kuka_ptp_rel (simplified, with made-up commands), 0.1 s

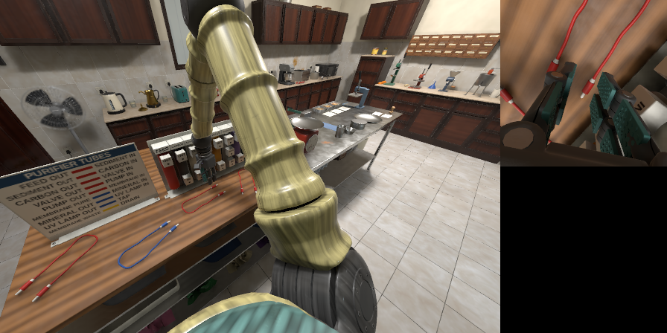R joints 141 16 -17 107 -2 -32 67, 670 -480 104, 0 0 -100, 100 3 0, 30. Torso joints 654. Base. Head -54 36. Camera 102 -71 675, 48 -65 -59, -80 -59 0

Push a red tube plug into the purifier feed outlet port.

PTP_REL {A1 -1.03, A2 0.01, A3 -0.02, A4 -0.46, A5 1.01, A6 1.13, A7 1.12}
GRIP(22.8)
